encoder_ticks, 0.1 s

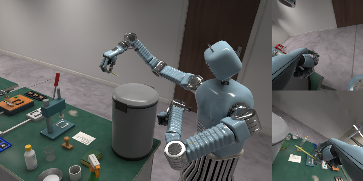R joints 48 81 11 77 88 -90 -17, 549 -452 397, 0 0 -100, 94 34 0, 1, tips 15 80 126, 26 96 127, 7 98 127, -10 64 58, -22 62 51. L joints 71 15 -70 126 54 -76 39, 224 -194 108, -15 24 -96, -11 96 26, 0, tips 34 -119 86, 32 -167 127, 6 -63 69, -9 -58 63, -21 -58 57. Torso joints 329. Camera 732 729 840, -27 -86 -43, -96 27 6
2593,2966,2168,2922,3051,1025,1858,1,15,80,126,26,96,127,7,98,127,-10,64,58,-22,62,51,2861,2213,1247,3482,2662,1179,2491,0,34,-119,86,32,-167,127,6,-63,69,-9,-58,63,-21,-58,57,329

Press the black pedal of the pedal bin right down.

2592,2965,2169,2922,3052,1025,1858,0,17,88,123,24,91,125,6,92,125,-10,65,57,-21,62,51,2867,2130,1222,3440,2557,1119,2612,0,34,-119,86,32,-167,127,6,-62,69,-9,-58,64,-21,-58,57,329
